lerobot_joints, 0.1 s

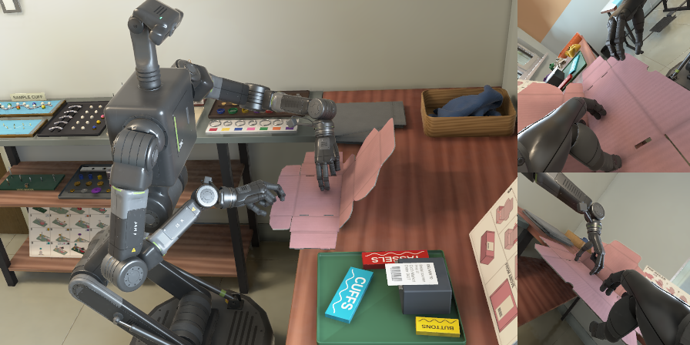R joints -11 20 -50 132 -39 -43 42, 310 15 20, 53 27 -80, 73 34 60, 56, tips 15 11 124, 24 82 125, 7 83 125, -10 40 66, -21 39 59. L joints 47 43 -48 95 85 -71 -55, 463 163 17, 10 -1 -100, -4 100 -1, 76, tips 17 -1 124, 24 -92 125, 6 -92 125, -10 -40 66, -21 -39 59. Torso joints 271. Base. Camera 616 -1488 1083, -18 83 -52, 98 16 -10
{"right_j1.pos": -10.9, "right_j2.pos": 20.5, "right_j3.pos": -50.1, "right_j4.pos": 132.0, "right_j5.pos": -39.0, "right_j6.pos": -43.3, "right_j7.pos": 41.5, "right_grip.pos": 59, "right_thumb_x.pos": 15.3, "right_thumb_y.pos": 11.0, "right_thumb_z.pos": 124.2, "right_index_x.pos": 23.9, "right_index_y.pos": 82.1, "right_index_z.pos": 125.2, "right_middle_x.pos": 6.6, "right_middle_y.pos": 82.5, "right_middle_z.pos": 125.0, "right_ring_x.pos": -9.8, "right_ring_y.pos": 40.1, "right_ring_z.pos": 65.9, "right_little_x.pos": -21.2, "right_little_y.pos": 39.4, "right_little_z.pos": 59.2, "left_j1.pos": 47.0, "left_j2.pos": 43.5, "left_j3.pos": -48.0, "left_j4.pos": 95.4, "left_j5.pos": 85.3, "left_j6.pos": -70.8, "left_j7.pos": -55.0, "left_grip.pos": 79, "left_thumb_x.pos": 16.5, "left_thumb_y.pos": -0.7, "left_thumb_z.pos": 124.5, "left_index_x.pos": 24.0, "left_index_y.pos": -91.8, "left_index_z.pos": 125.1, "left_middle_x.pos": 6.2, "left_middle_y.pos": -92.0, "left_middle_z.pos": 125.3, "left_ring_x.pos": -9.6, "left_ring_y.pos": -40.4, "left_ring_z.pos": 65.8, "left_little_x.pos": -21.3, "left_little_y.pos": -39.0, "left_little_z.pos": 59.4, "t1.pos": 270.8, "forward.pos": 0.0, "left.pos": 0.0, "turn_left.pos": 0.0}

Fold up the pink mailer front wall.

{"right_j1.pos": -8.9, "right_j2.pos": 18.1, "right_j3.pos": -49.3, "right_j4.pos": 127.7, "right_j5.pos": -40.1, "right_j6.pos": -41.3, "right_j7.pos": 42.2, "right_grip.pos": 58, "right_thumb_x.pos": 15.4, "right_thumb_y.pos": 11.0, "right_thumb_z.pos": 124.2, "right_index_x.pos": 23.8, "right_index_y.pos": 82.0, "right_index_z.pos": 125.2, "right_middle_x.pos": 6.5, "right_middle_y.pos": 82.2, "right_middle_z.pos": 125.9, "right_ring_x.pos": -9.8, "right_ring_y.pos": 40.1, "right_ring_z.pos": 65.4, "right_little_x.pos": -21.0, "right_little_y.pos": 39.4, "right_little_z.pos": 59.3, "left_j1.pos": 46.0, "left_j2.pos": 43.0, "left_j3.pos": -48.6, "left_j4.pos": 94.0, "left_j5.pos": 84.6, "left_j6.pos": -70.1, "left_j7.pos": -56.2, "left_grip.pos": 79, "left_thumb_x.pos": 15.4, "left_thumb_y.pos": -1.4, "left_thumb_z.pos": 124.6, "left_index_x.pos": 23.6, "left_index_y.pos": -92.3, "left_index_z.pos": 125.2, "left_middle_x.pos": 6.2, "left_middle_y.pos": -92.2, "left_middle_z.pos": 125.3, "left_ring_x.pos": -9.6, "left_ring_y.pos": -40.4, "left_ring_z.pos": 65.9, "left_little_x.pos": -21.3, "left_little_y.pos": -39.2, "left_little_z.pos": 59.6, "t1.pos": 270.2, "forward.pos": 0.0, "left.pos": 0.0, "turn_left.pos": 0.0}
